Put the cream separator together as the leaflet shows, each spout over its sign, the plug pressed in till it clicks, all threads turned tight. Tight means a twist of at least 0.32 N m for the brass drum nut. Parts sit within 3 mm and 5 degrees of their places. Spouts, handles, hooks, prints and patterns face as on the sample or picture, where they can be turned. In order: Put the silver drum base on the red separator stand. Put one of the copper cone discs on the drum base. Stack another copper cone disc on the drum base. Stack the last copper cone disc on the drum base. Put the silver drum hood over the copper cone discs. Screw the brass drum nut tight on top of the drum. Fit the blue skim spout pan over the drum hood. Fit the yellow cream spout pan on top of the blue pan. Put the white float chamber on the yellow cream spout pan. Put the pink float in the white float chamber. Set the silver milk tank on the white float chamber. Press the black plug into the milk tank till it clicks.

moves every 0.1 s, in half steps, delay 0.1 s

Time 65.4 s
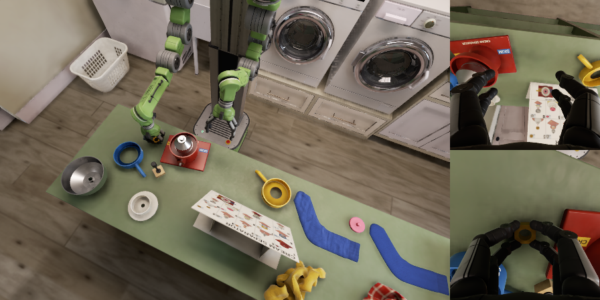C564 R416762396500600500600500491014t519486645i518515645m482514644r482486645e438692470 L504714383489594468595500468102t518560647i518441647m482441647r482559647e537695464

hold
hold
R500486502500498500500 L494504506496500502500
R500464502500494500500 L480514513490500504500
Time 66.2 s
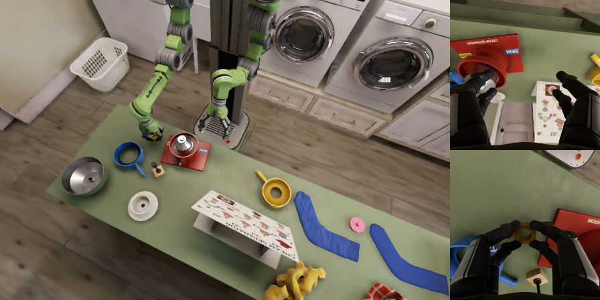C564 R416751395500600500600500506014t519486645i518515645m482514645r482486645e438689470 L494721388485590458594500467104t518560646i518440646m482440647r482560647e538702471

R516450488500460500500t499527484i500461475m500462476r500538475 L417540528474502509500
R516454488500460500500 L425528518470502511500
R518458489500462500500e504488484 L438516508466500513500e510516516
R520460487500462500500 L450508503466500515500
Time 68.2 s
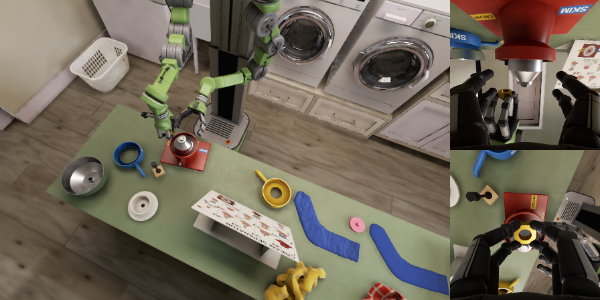C564 R446714380500600500509500600013t519487644i518515645m482514645r482486644e450670456 L464729394465528410593500464104t518560646i518440646m482440647r482560647e554718488

R534484495500460500500
R534486497498462500500t498526486i501460475m501462476r501538475 L500498502
R530492499498462500500i501460475m501462476r501538475
R530496499500462500500i501460475m501462476r501538475
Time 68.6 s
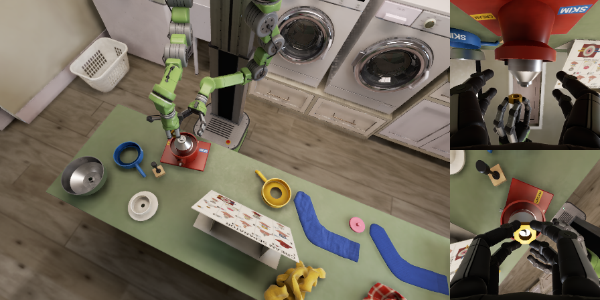C564 R453712379500600499480500598013t519487644i518515645m482514645r482486644e453669454 L465729394465528410593500464104t518560646i518440646m482440647r482560647e554718488

R526500499500462500500i501460475m501462476r501538475
R520504501500462500500i501460474m501462475r501538474
R514510502500468500500i501460474m501462475r501538474
R508514502500476500500i501460474m501462475r501538474
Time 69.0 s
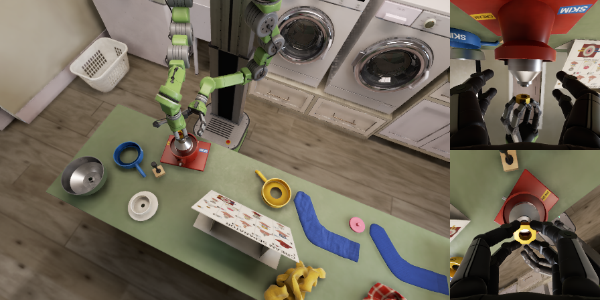C564 R458712378500600500454500589013t519486645i518515645m482514645r482486644e456670453 L465729394465528410593501464104t518560646i518440646m482440647r482560647e554718488

R502514504500486500500i501460475m501462476r501538475
Ri501460475m501462476r501538475
Ri501460474m501462475r501538474
Ri501460474m501462475r501538474
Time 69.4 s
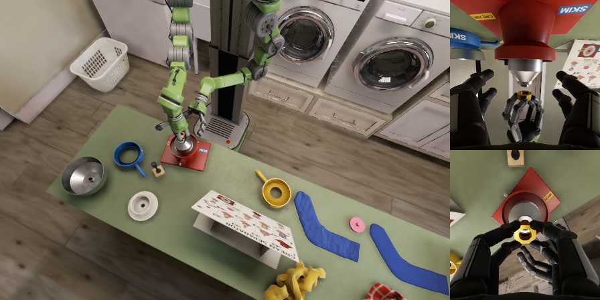C564 R459715378500600500446500584013t519486645i518515645m482514645r482486644e457672453 L465729394465528410593500464104t518560646i518440646m482440647r482560647e554718488

Ri501460474m501462475r501538474
R500498502i501460474m501462475r501538474
Ri501460474m501462475r501538474
Ri501460474m501462475r501538474
Ri501460474m501462475r501538474
Ri501460474m501462475r501538474
Ri501460474m501462475r501538474 L498498504
Ri501460474m501462475r501538474
R500500504i501460474m501462475r501538474 L498500500
R498512502500498498500i501460474m501462475r501538474 L492504484
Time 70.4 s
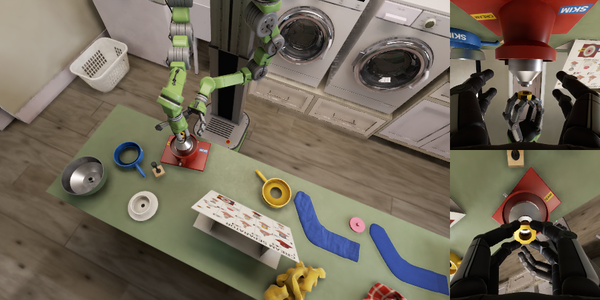C564 R459715378500600500446500584013t519486645i518515645m482514645r482486644e457672453 L464729394465528410593501464104t518560646i518440646m482440647r482560647e553718488

R498524502i501460474m502462475r501538474 L487506468
R496524502i502460474m502462475r502538474 L481508453500500498500
R498518504i502460474m502462475r502538474 L478510447
R500508502i502460474m502462475r502538474 L481510455
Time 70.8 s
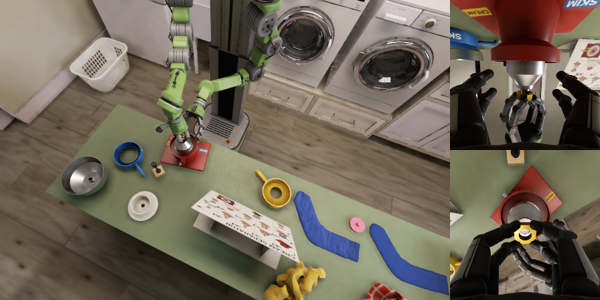C564 R458719378500600500446500584013t519486645i518515645m482514645r482486644e456675453 L462730388465528410593500464104t518560646i518440646m482440647r482560647e549719486

Ri502460474m502462475r502538474 L487508468
Ri502460474m502462475r502538474 L491504476
Ri502460474m502462475r502538474 L493502482
Ri502460474m502462475r502538474 L496500492
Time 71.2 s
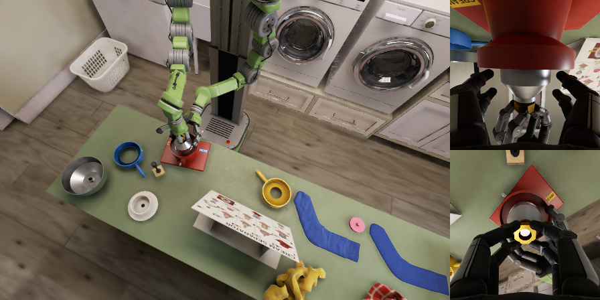C564 R458720378500600500446500584013t519486645i518515645m482514645r482486644e456675453 L459732379465528410593500464104t518560646i518440646m482440647r482560647e542719482

Ri502460474m502462475r502538474 L498498498
R500498504i502460474m502462475r502538474 L500498502
Ri502460474m502462475r502538474
Ri502460474m502462475r502538474 Lt500496500i500503500m500502499r500498499
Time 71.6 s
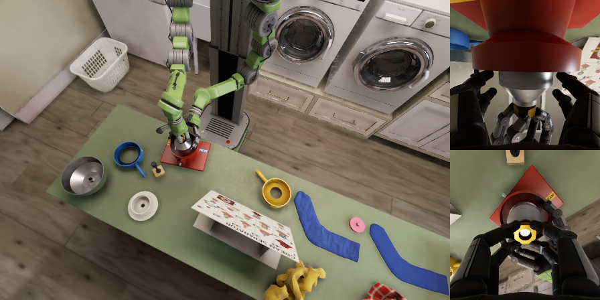C564 R458720378500600500446500584013t519486645i518515645m482514645r482486644e456675453 L458732378465528411593500464104t518560646i518440646m482440647r482560647e541719481

Ri502460474m502462475r502538474 Lt500490500i500509500m500507499r500492499
Ri502460474m502462475r502538474 Lt500487500i500513500m500511500r500488500
Ri502460474m502462475r502538474 Li500513500m500513500r500487500
Ri502460474m502462475r502538474 Li500513500m500513500r500487500
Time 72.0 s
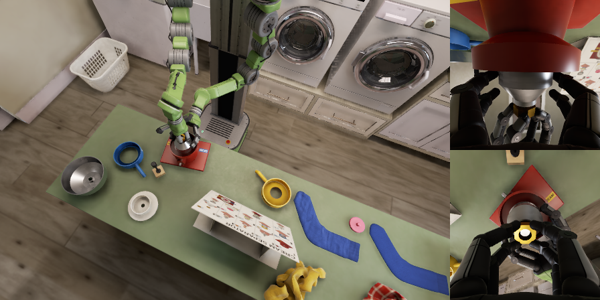C564 R458720378500600500446500584013t519486645i518515645m482514645r482486644e456675453 L458732378465528411593500464084t518549646i518449646m482448646r482551646e541719481

Ri502460475m502462475r502538474 Lt500509500i500500501m500512500r500488500
Ri502460475m502462475r502538474 Li500499500m500512500r500489500
Ri502460474m502462475r502538474 Lt500489500i500519499m500516498r500484498
Rt498526486i502460474m502462475r502538474 Lt500468497i500543490m500535490r500465490
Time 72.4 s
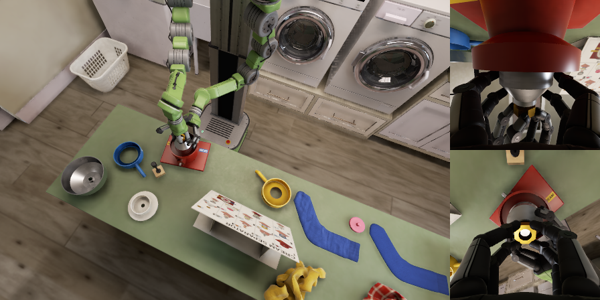C564 R458720378500600500446500584013t519486645i518515645m482514645r482486644e456675453 L458732378465528411593500464089t518556646i518451647m482463646r482537646e541719481

Ri502460474m502462475r502538474 Lt500457492i500556481m500545481r500455481
R500498502498508500500i502460474m502462475r502538474 Li500556480m500536485r500460483
R500498502498544500500i502460474m502462475r502538474 L500502502m500534485
R500498502500584500500i502460474m502462475r502538474e500492498 L500504504
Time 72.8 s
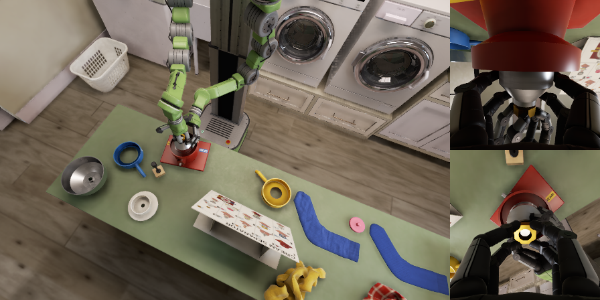C564 R458720378500600500450501587013t519486645i518515645m482514645r482486644e456675453 L458732378465528411593500464078t519548646i518454646m482474644r482528645e541719481

R500498502500604500500i502460474m502462475r502538474 L500504504i500554481
R500498502500608500500i502460474m502462475r502538474
R500498502500608500500i502460474m502462475r502538474
R500498504500608500500i502460474m502462475r502538474
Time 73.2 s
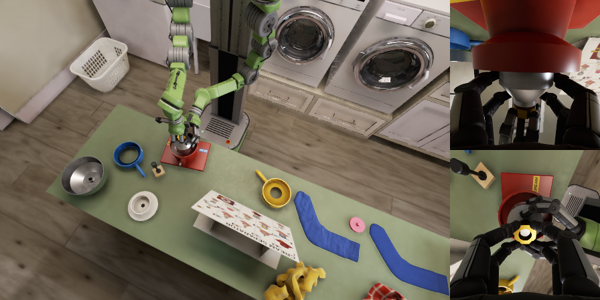C564 R458720378500600500522500598013t519486645i518515645m482514645r482486644e456673454 L458732378465528411593500464078t519548646i518454646m482474644r482528645e541719481

R500498504500608500500i502460474m502462475r502538474
R500498502500608500500i502460474m502462475r502538474
R500498502500608500500i502460474m502462475r502538474
R500498504500608500500i502460474m502462475r502538474e500484500
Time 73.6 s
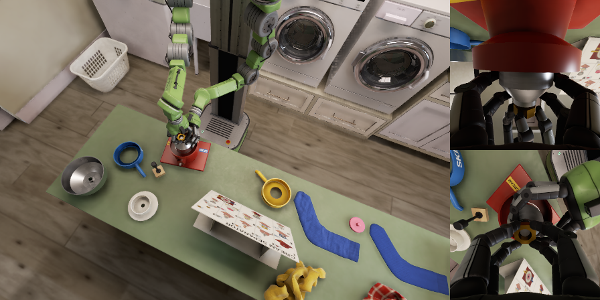C564 R458720378500600499585500553013t519486645i518515645m482514645r482486644e456669455 L458732378465528411593500464078t519548646i518454646m482474644r482528645e541719481

R500500504500608500500i502460475m502462476r502538474
R500500502500608500500i502460475m502462476r502538474e500494496 L500504502498500498500e498498498
R500500502502608500500i502460475m502462476r502538474
R500500502502608498500i502461475m502462476r502539474
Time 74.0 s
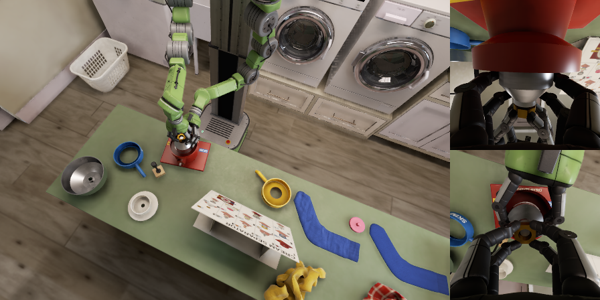C564 R458720378500600499598500478013t519486645i518515645m482514645r482486644e456666455 L458732378465527410593500464078t519548646i518454646m482474644r482528645e541719481

R500500504500608500500i502461475m502462476r502539474
R500500504500608500500i502461475m502462476r502539474
R502500504500608500500i502460475m502462476r502539474
R502500502500608500500i502460475m502462476r502538474
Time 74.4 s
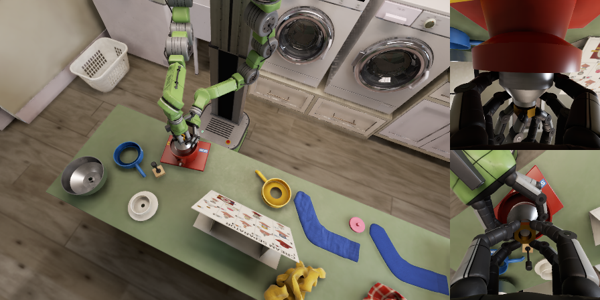C564 R458720378500600499553500415013t519486645i518515645m482514645r482486644e456662456 L458732378465527410593500464078t519548646i518454646m482474644r482528645e541719481

R500500502500608500500i502460475m502462476r502539474e502488496 Le498510498
R500500502500608498500i502460475m502462476r502539474e498556494 Le498508498
R500500502500608498500i502460475m502462476r502539474e498560494 Le498500498
R500500504500608500500i502461474m502462475r502539474e500522498
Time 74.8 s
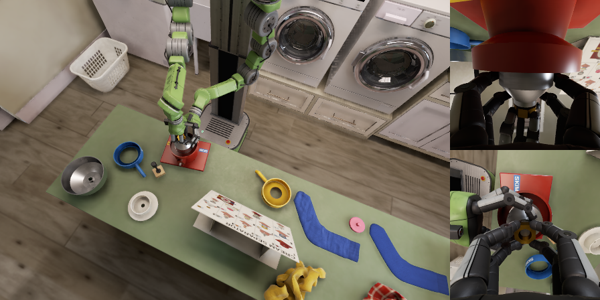C564 R458720378500600499478499403013t519486645i518515645m482514645r482486644e456663455 L458733378465527410593500464078t519548646i518454646m482474644r482528645e541720481

R502500502500608500500i502460474m502462475r502539474e500498500
R500500502500608500500i502460474m502462475r502539474e500502500
R500500502500608498500i502460474m502462475r502539474e498500500
R500500502500610498500i502460474m502462475r502539474e498498500
